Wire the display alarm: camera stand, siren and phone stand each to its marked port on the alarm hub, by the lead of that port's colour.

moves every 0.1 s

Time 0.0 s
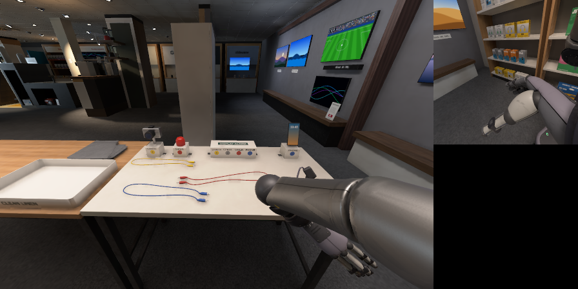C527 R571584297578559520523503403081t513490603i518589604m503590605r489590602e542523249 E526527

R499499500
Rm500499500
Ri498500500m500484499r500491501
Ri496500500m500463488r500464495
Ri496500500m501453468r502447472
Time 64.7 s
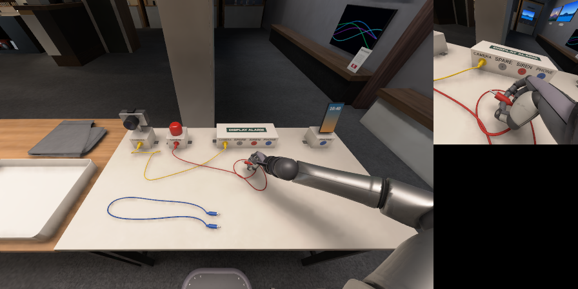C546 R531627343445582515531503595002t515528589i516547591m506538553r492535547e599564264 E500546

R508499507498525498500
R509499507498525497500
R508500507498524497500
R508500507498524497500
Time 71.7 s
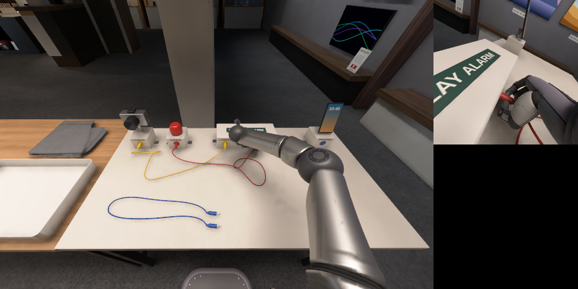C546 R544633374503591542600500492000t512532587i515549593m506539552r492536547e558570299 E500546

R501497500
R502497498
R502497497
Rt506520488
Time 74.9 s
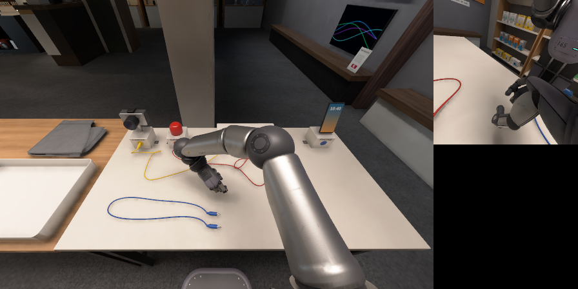C546 R503624316552584516533497406015t514520591i514558591m505537562r492534556e524553297 E500546

R466509461502526497500e491515502
R466509461502525497500e492514502
R468509463502525497500
R471508466502522498500e496512502
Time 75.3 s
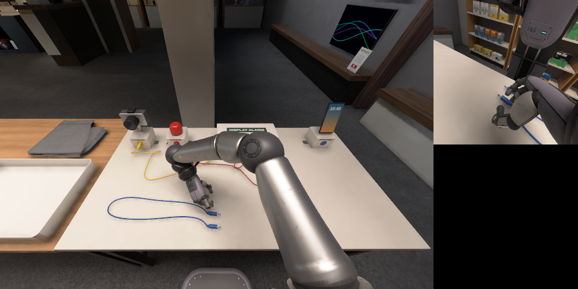C546 R493627304558582502506499400015t514520591i514558591m505537562r492534556e521557298 E500546

R476507471502517498500e499512502
R483504480501511499500e501510502
R490502488
R495501494500503500500
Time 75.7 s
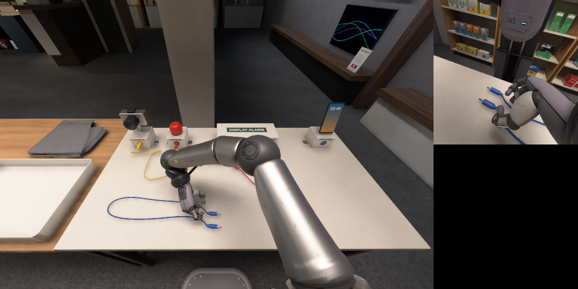C546 R487628296559581495491500400015t514520591i514558591m505537562r492534556e520560298 E500546

R498500497
hold
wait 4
R501500500
hold
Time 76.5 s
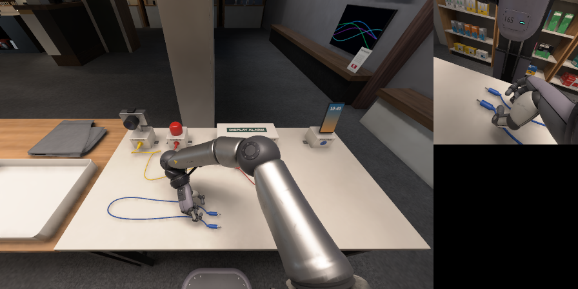C546 R486628296559581494490500401015t514520591i514558591m505537562r492534556e520560298 E500546

hold
hold
hold
R508507499
R516515498
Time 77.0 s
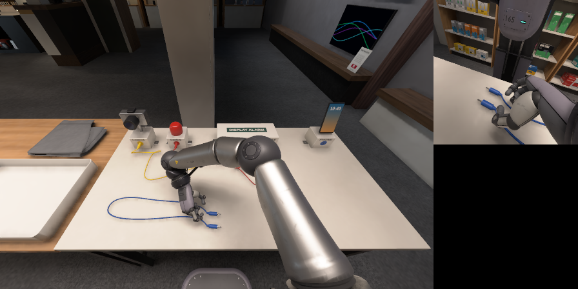C546 R487629296559581494490500401015t514520591i514558591m505537562r492534556e521560298 E500546

R521523497
R520528497
R516527498
R510522498
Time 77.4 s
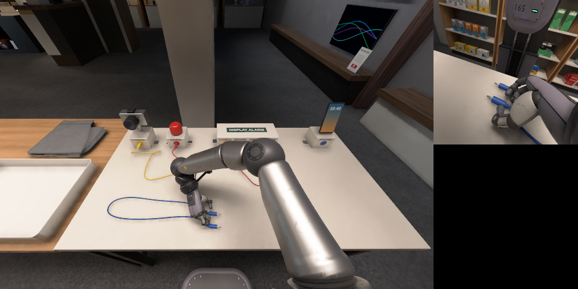C546 R493638295559581494490500401015t514520591i514558591m505537562r492534556e524563300 E500546

R506514499
Rr500500499
hold
hold
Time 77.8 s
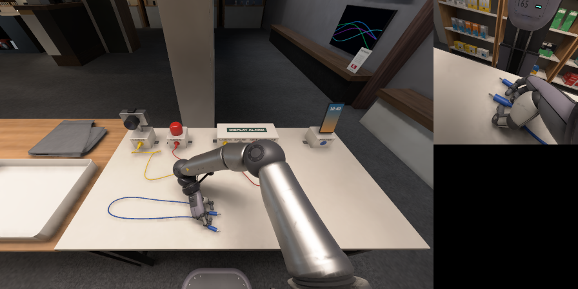C546 R494640295558581494490500401014t514520591i514558591m505537562r491534555e525564300 E500546

hold
hold
Rt500503500i500497500
R503503500t501505500i501495500
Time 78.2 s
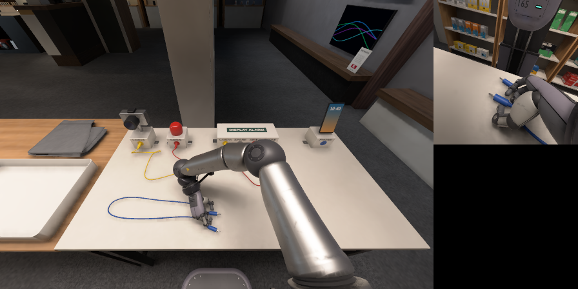C546 R494640295557582493489499401013t514522591i514557591m505537562r491534555e525564300 E500546

hold
Rt500503500i500495500
Rt500502500i500495500
Rt500502500i501495500
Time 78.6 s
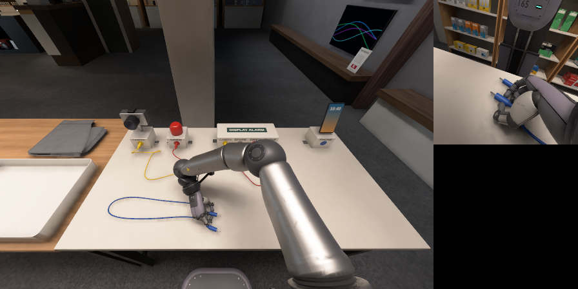C546 R494639295557582493489499401005t515526591i515551592m505537562r492534555e526564300 E500546

Rt500502500i501495500
R503501500t500498500i500499500
R503496500t501509496i502491495m500500499r500500499
R503488502t502519489i503483488m500500497r500500497
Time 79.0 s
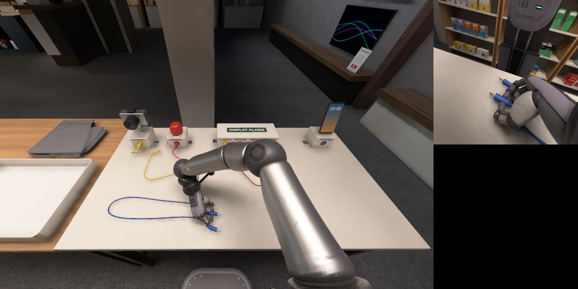C546 R495639295558581494489500401003t515527590i517547591m505537562r492534555e526564300 E500546

R501477508t503524484i504479483
R500469514t504523485i504479483m500500497
R499467519t504523485m500500497r500500498
R499471520r500500498
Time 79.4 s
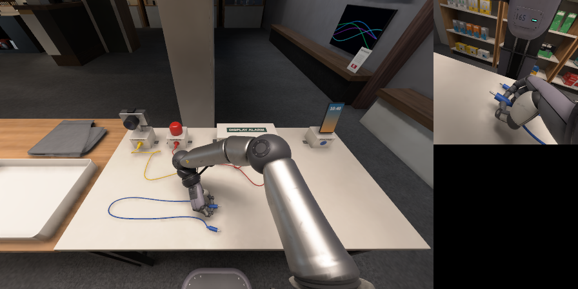C546 R495630299558581494490500401001t514529590i515548591m505537558r492534552e526560300 E500546

R499479515m500500497r500500498
hold
R500495503500500500500m500500498r500500498
Rm500500498
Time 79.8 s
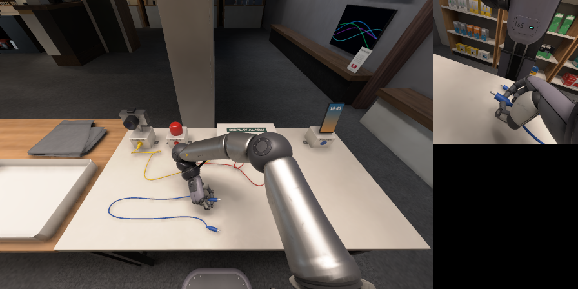C546 R495627302558581494490500401001t514529590i515548591m505537555r492534549e526558299 E500546

hold
Rm500501498r500501498
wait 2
R501499500500499500500
R508498506500495500500r500501500
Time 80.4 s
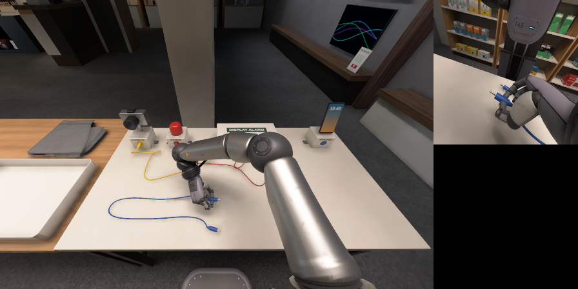C546 R495627303558581494490500401001t514529590i515548592m505538553r492535547e526558299 E500546

R517496513499490500500
R527494520499484501500
R533493524499479501500
R537492526499475501500
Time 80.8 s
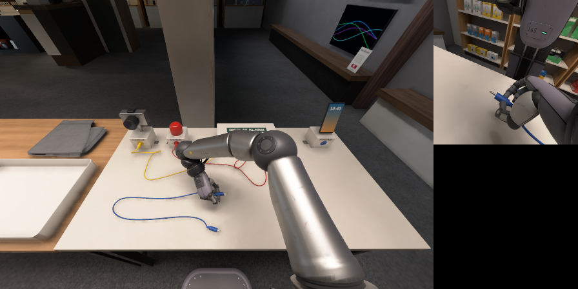C546 R501625308558582501504499400001t514529590i515548592m505538553r492536547e529556299 E500546

R538492526499474501500e512483497
R538491527499474501500e511477494
R538492527499474501500e508475493
R538492527499474501500e508474492
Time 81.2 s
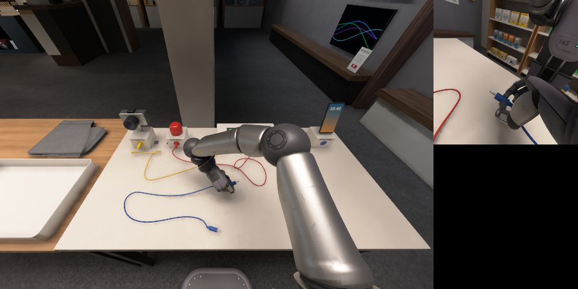C546 R513623317554583516531498405001t514529590i515548592m505538553r492536547e532551298 E500546

R539493527499473501500e512477492
R539494527498473501500
R539496527498474501500
R539498527499474501500
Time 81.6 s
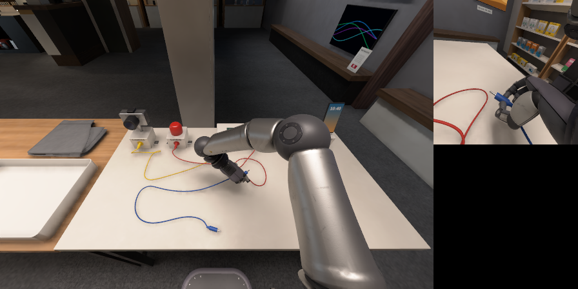C546 R525621326546584530557498418001t514529590i515548592m505538553r492536547e537544296 E500546

R539500528499474501500
R539502527499473501500
R539504527499473501500
R539506527499473501500
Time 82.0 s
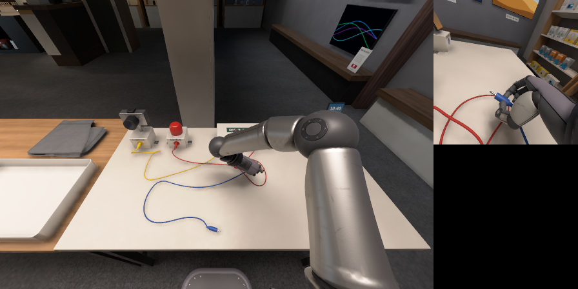C546 R538622335535585540578498437001t514529590i515548592m505538553r492536547e545541294 E500546

R539507528499474501500
R539507528499474501500
R538507528499474502500
R537508529498474502500
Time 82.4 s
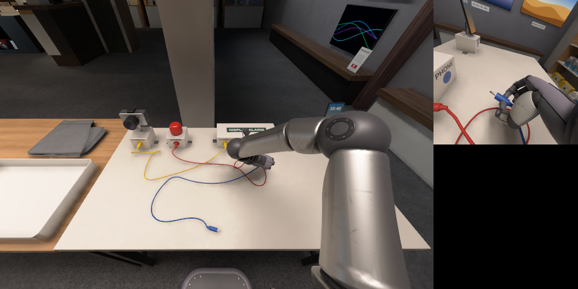C546 R550625345521586547592498462001t514529590i515548592m505538553r492536547e555540291 E500546

R535508531499474502500
R530511533499475501500
R525512534499477501500
R516513531499483500500
